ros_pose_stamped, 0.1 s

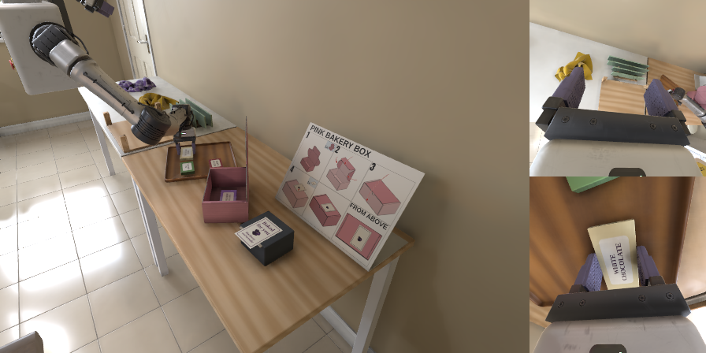R 400 -270 806, -10 -20 -97, -89 46 0, 55. L 358 359 1333, 80 -15 -58, -6 -98 18, 94. Base. Camera -70 -1465 1449, 52 67 -53, 79 -61 0
right_pose: {position: {x: 0.3999, y: -0.2703, z: 0.8058}, orientation: {x: 0.516, y: -0.849, z: 0.060, w: 0.096}}
right_gripper: {position: 0.0553}
left_pose: {position: {x: 0.3577, y: 0.3587, z: 1.3333}, orientation: {x: 0.889, y: 0.016, z: 0.449, w: 0.094}}
left_gripper: {position: 0.0940}
base: {forward: 0.0000, left: 0.0000, turn_left: 0.000}

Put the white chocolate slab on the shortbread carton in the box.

right_pose: {position: {x: 0.3999, y: -0.2703, z: 0.8268}, orientation: {x: 0.516, y: -0.849, z: 0.060, w: 0.096}}
right_gripper: {position: 0.0469}
left_pose: {position: {x: 0.3578, y: 0.3586, z: 1.3333}, orientation: {x: 0.889, y: 0.016, z: 0.449, w: 0.094}}
